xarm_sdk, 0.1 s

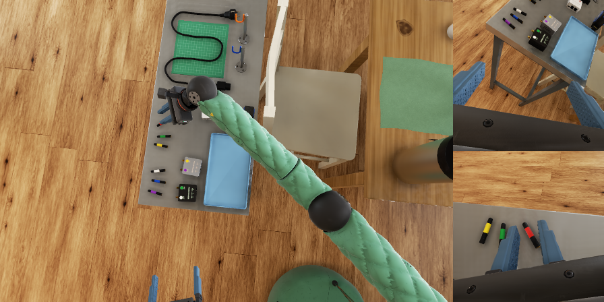R 1157 -43 60, 30 64 -71, 90 -43 0, 26. L 738 204 171, 66 -42 -62, -43 -89 14, 110. Camera 816 -46 1028, 12 -9 -99, -63 -77 -1
right.set_servo_cartesian([1156.8, -42.7, 60.1, -179.9, -44.9, 64.3])
right.set_gripper_position(198)
left.set_servo_cartesian([738.1, 203.5, 170.6, 167.0, -50.5, -15.7])
left.set_gripper_position(850)

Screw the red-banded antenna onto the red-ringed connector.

right.set_servo_cartesian([1157.9, -42.5, 50.7, -179.8, -44.9, 64.3])
right.set_gripper_position(175)
left.set_servo_cartesian([738.4, 203.7, 170.2, 167.1, -50.5, -15.8])
